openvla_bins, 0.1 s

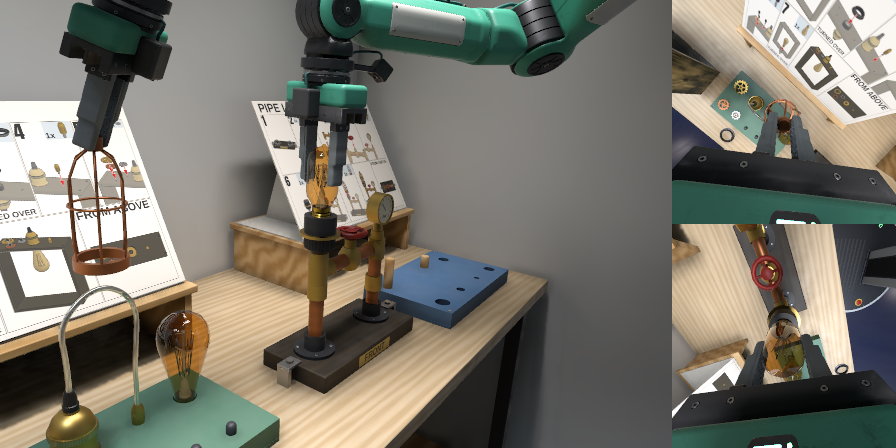R -21 -69 712, -6 96 27, 70 24 -68, 44. L -248 -91 528, -39 88 27, 6 -27 96, 17. Base. Camera 427, 5 -96 -27

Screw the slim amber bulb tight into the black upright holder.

128 128 128 126 168 139 93 128 128 128 128 128 128 0 128 128 128
